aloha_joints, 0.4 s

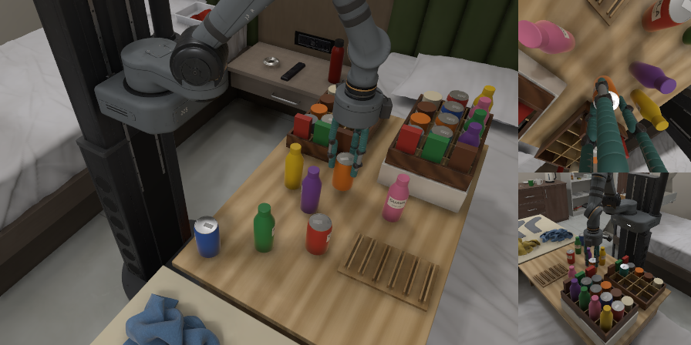R joints 6 -34 34 117 -9 33 23, 512 138 898, 1 -1 -100, -5 -100 1, 51. Torso joints 784. Base. Camera 719 -603 1562, -38 62 -69, 85 53 0
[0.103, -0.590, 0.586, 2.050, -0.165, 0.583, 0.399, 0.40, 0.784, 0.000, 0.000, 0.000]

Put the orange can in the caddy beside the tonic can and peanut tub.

[0.059, -0.626, 0.375, 1.957, -0.259, 0.945, 0.032, 0.33, 0.784, 0.000, 0.000, 0.000]
